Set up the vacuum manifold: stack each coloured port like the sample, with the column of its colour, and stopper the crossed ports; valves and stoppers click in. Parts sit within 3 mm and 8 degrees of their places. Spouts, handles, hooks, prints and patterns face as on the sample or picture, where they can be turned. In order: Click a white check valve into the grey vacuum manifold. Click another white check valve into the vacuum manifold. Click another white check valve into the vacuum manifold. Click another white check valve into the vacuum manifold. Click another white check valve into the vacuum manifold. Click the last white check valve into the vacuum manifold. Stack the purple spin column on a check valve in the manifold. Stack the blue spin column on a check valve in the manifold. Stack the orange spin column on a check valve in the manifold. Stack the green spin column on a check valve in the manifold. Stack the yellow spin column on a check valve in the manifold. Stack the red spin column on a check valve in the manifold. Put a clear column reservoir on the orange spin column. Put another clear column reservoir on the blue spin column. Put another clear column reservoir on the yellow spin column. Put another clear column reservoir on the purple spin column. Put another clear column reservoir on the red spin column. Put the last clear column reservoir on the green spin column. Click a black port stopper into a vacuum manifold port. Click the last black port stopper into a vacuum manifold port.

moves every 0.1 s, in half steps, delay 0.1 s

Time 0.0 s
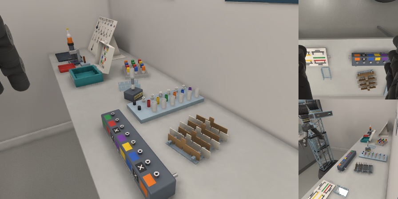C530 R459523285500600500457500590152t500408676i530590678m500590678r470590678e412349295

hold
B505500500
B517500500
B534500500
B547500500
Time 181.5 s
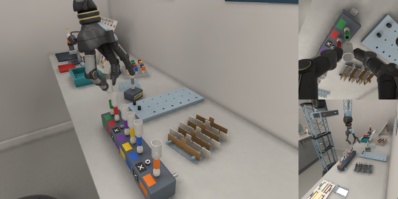C530 R466562390514599497547496588016t500479676i530594676m500518678r470595676e458378396

hold
R500508500
R498518501
R498520501
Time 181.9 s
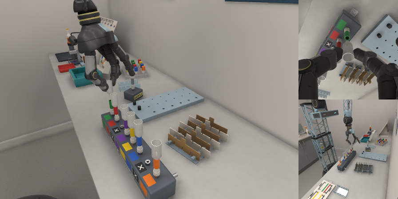C530 R466563389514599497547496588016t500479676i530594676m500518678r470595677e459378396

R500518500
R502514500
R500514500
R498516500
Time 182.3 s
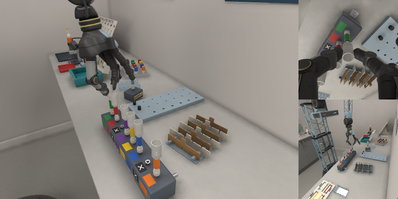C530 R466566390514599497547496588016t500479676i530594676m500518678r470595677e460382397

R498520500
R500520498
R500518498t500509497m500484494
Rt500511496m500481492
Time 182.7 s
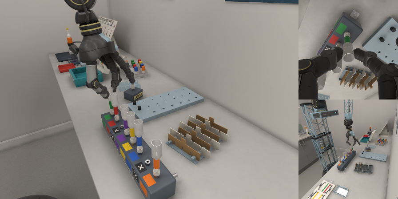C530 R466569389514599497547496588015t500480675i530594676m500518678r470595677e462385397

Rt500512495m500479491
Rt500513495m500479491
R500506500t500514495m500478491
Rt500511496m500483493
R500504500t500504499m500494498
R500502500t500499500m500500501
Rm500501500
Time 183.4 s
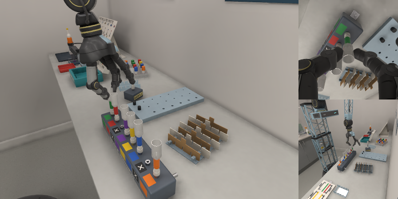C530 R466570390514599497547496588017t500479675i530594676m500519678r470595677e462386397

R500502500t500499500
Rt500499500m500500499
R500496500t500497500m500502500
R500478500t500496500m500504500
R500456500
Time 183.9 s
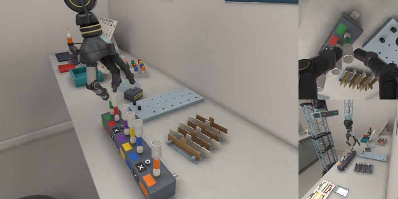C530 R466570390514599497547496588020t500477676i530594676m500520677r470595677e462386397

R504442507500502500500i500513494r500512493
R510440519502506500500i500520489m500502500r500519490
R524454545501512502500t500499500i500519488r500523485
R537476567503518505500i500515490r500516489
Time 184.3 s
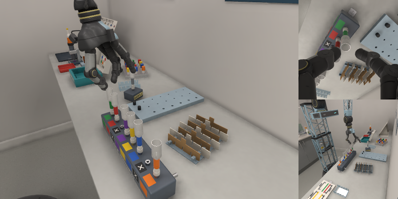C530 R467560391514599497549495587027t500474676i530605671m500524678r470605672e457376397

R544508581505524505500i500512491r500510492
R544534579507528506500i500509493r500510492
R540558572507530506500
R536570562507530506500i500502498r500504496
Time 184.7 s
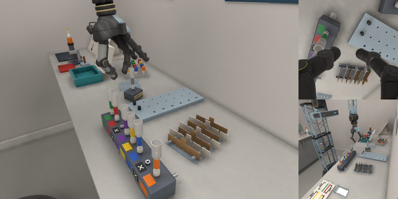C530 R475560406510599498562495578028t500473676i530623659m500525678r470621661e452376405

R530582555507528506500
R526586546507528506500
R519586533505524505500i500503497
R513576524505518503500
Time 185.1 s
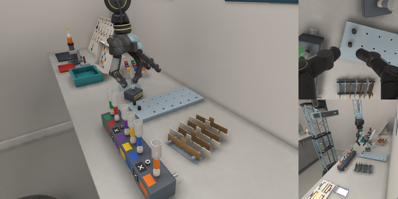C530 R481576418505600500578496563028t500473676i530622659m500525678r470624657e457393411

R507558514
R505540505
R502520500
R500506500500500498500
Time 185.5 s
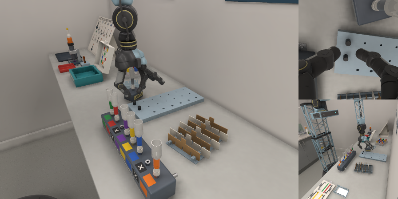C530 R483589422503600502583496556028t500473676i530622659m500525678r470625657e461406412

hold
hold
R500514502t500501500i500502498m500499500
R499526504m500500501
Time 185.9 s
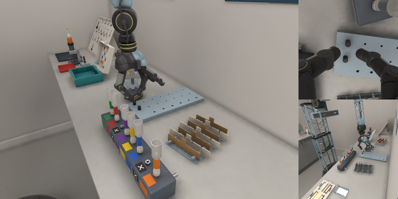C530 R483589422504600502583496556028t500473676i530622659m500525678r470625657e461407412

R499534504t500506498i500501499m500491497r500498502
R500532502t500501500i500503497m500499500r500501500
R500526500m500499500
R498518500t500508498i500501499m500488496r500496503
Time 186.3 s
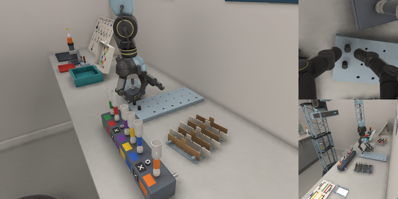C530 R483596423504600502583496556021t500476675i530621660m500520676r470624657e462412413

R500510500t500500501i500504497m500501501r500499500
Rt500502500m500497500r500501499
Rt500498502m500506503r500503497
Rt500499501
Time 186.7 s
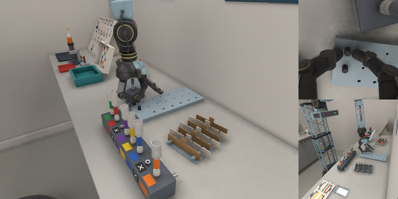C530 R483598423504600502583496556017t500478675i530623659m500518677r470619662e463415413

Rt500500501m500500501r500505496
Rt500504500m500495500
R500502500t500505500
Rt500506500m500495500
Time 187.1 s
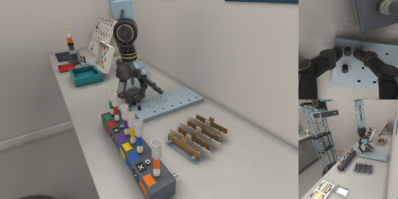C530 R483598423504600502583496556017t500478676i530625657m500519678r470621661e463415413

Rt500502499m500498499
Rt500507497i500496503m500488495r500499500
R500498500t500513494i500493506m500479490r500496503
R500486500t500516493i500493506m500475488r500493506
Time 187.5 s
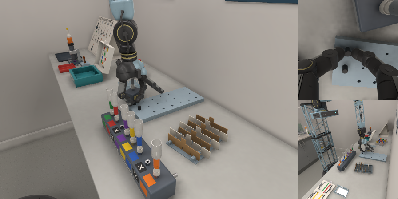C530 R483598423504600502583496556010t500482676i530624658m500515678r470622659e463415413

R500472498i500492506r500494505
R504460493i500492506r500495504
R509452482i500492506r500495503
R522444462500498500500i500492505r500496503
